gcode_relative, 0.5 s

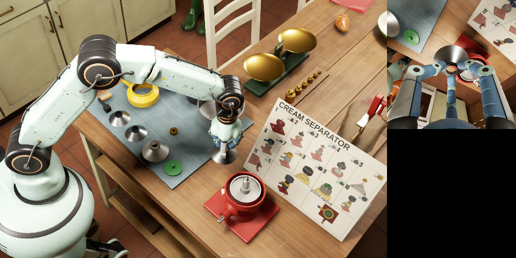R 414 -371 235, 1 0 -100, 2 -100 0, 26, tips 0 -21 146, 19 11 146, -18 10 146. Base. Camera -224 -810 1303, 46 41 -78, 66 -75 0

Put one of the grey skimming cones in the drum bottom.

G91 G1 X-21.2 Y-95.4 Z5.9 A0.0 B0.0 C0.0 S11.7
M100 (thumb) 0.0 1.7 -0.7
M100 (index) -1.9 -0.2 -1.0
M100 (middle) 0.9 -1.1 -1.0
